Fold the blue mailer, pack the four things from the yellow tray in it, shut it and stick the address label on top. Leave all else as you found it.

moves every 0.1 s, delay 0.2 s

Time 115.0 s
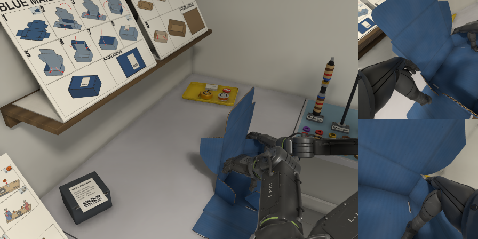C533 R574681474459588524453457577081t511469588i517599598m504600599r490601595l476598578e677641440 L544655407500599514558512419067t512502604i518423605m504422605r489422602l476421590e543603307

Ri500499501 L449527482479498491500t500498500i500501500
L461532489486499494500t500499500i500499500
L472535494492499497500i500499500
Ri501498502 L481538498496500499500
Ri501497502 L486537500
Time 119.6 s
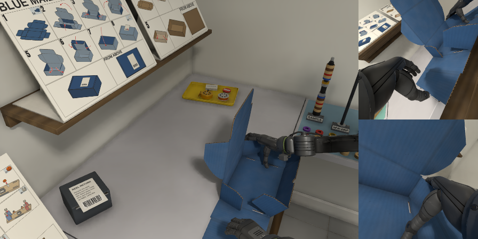C533 R572681472456588519445457571081t512468589i518601598m504600599r490601595l476598578e679640444 L547674371478589540543546422050t513492605i518429605m504429605r489429602l477427592e564598278

L521538489513508505500
L507534504
Ri501494502 L496523517502502500500
L490510526
Ri501496501 L489502530
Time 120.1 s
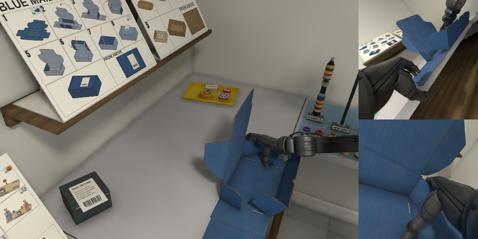C533 R572681472456588519445457571081t512468589i518599598m504600599r490601595l476598578e679640444 L554686368475578557531562428050t513492605i518429605m504429605r489429602l477427592e570608280

L491492524
Rt495502500i501499501 L494481516e501497498
L496471509
Ri501499501 L497464507
Rt496501501i500498501 L499455511
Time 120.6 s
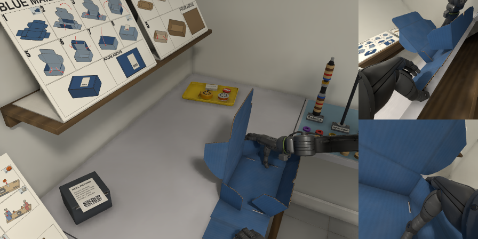C533 R572681472456588519444457571081t512469588i518599598m504600599r490601595l476598578e679640444 L551682376476579557531562428051t513493604i518429605m504429605r489429602l477427592e570610282

Ri500498501 L504446516t499498500
R500506502t497501501 L510442524
Rt496501501 L515441531t499497500
Rt497501502 L519446538
Rt496501502i500496503 L522452542t500496500
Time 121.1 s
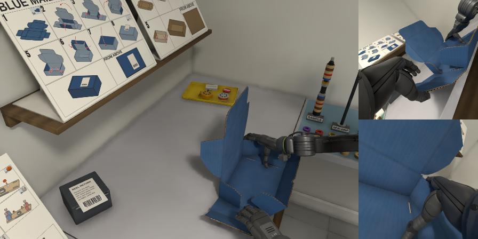C533 R572681472456588519444457571081t512469588i518601597m504600599r490601595l476598578e679639445 L552663382475579556531561428052t513494604i518429605m504429605r489429602l477427592e568602278

Rt496501502 L518466535t500496500
Rt494501502 L512481522
hold
hold
Rt495502501 Lt501498500
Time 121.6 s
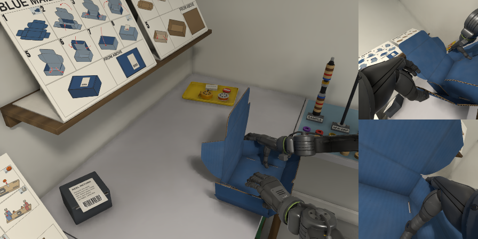C533 R572681472456588519444457571081t513468589i518601598m504600599r490601595l476598578e679639445 L558650393475579557531562428050t512492604i518429605m504429605r489429602l477427592e567606281

Rt493503501i500496502 Lt502498500
L500500500t502500500i500498500m500499500r500499500l500498500
Rt493502500 L497503487496501500500t502506500i500493500m500493500r500493500l501495499
L494508470492503499500t502514500i500488500m500488500r500488500l500492497
Rt495501501 L487511459486505499500t502521498i500485499m500484500r500485500l500489495
